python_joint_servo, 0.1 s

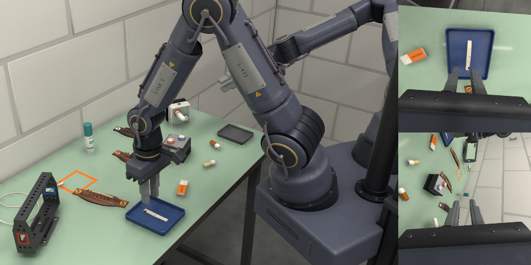R joints 20 54 48 106 36 19 -24, 459 106 210, 9 94 -34, 0 34 94, 20. L joints 26 19 -22 120 -14 28 -11, 282 439 54, 0 0 -100, -40 92 0, 24. Torso joints 520. Base. Camera -560 831 788, 73 -46 -51, -52 -85 2
right.servo_j([0.348, 0.951, 0.831, 1.853, 0.636, 0.335, -0.418])
right.gripper.move(0.020)
left.servo_j([0.456, 0.335, -0.386, 2.097, -0.244, 0.493, -0.197])
left.gripper.move(0.024)
torso.move(0.520)
base.move(0.000, 0.000, 0.000)

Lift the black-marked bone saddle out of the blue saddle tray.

left.servo_j([0.495, 0.383, -0.374, 2.091, -0.227, 0.446, -0.225])
left.gripper.move(0.021)
